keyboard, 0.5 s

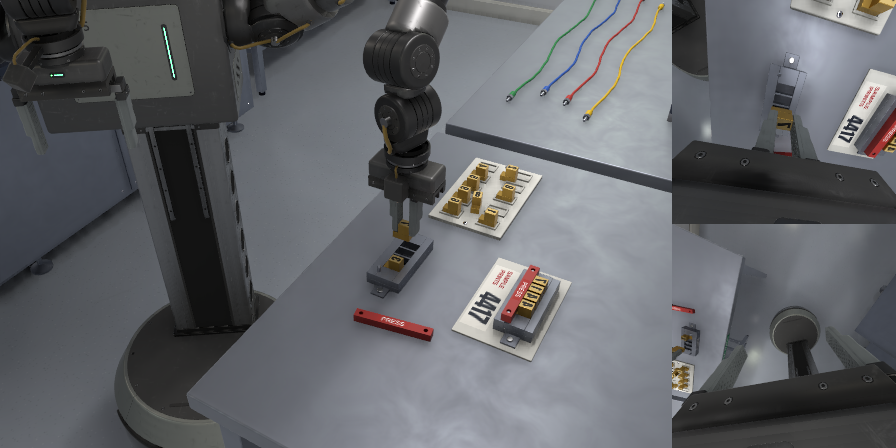R -355 460 786, 0 100 0, -100 0 -5, 110. L 81 691 871, 0 100 1, 85 0 -53, 19. Camera 779, -3 62 79, 100 5 0

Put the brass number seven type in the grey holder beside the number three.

L> a5 f14 s7 x19
